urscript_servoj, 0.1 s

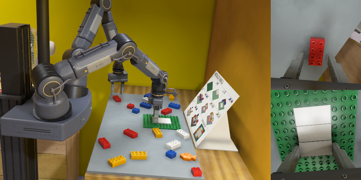R joints -35 79 2 59 -22 57 47, 496 159 36, 0 0 -100, 7 -100 0, 63. L joints 42 20 -8 126 -29 21 -84, 255 427 60, 0 0 -100, -88 -48 0, 48. Torso joints 549. Base. Camera 475 -1299 666, -6 95 -32, 99 9 7
servoj([-0.6182, 1.3772, 0.0419, 1.0243, -0.3917, 0.9882, 0.8186]) # right
rq_move(109) # right
servoj([0.7305, 0.3559, -0.1332, 2.1934, -0.5134, 0.3710, -1.4625]) # left
rq_move(144) # left
set_torso([0.549])
set_base([0.000, 0.000, 0.0000])

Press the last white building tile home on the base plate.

servoj([-0.6146, 1.3938, 0.0404, 1.0193, -0.3924, 0.9760, 0.8182]) # right
rq_move(138) # right
servoj([0.7303, 0.3552, -0.1315, 2.1909, -0.5116, 0.3753, -1.4633]) # left
set_base([0.000, 0.000, 0.0001])
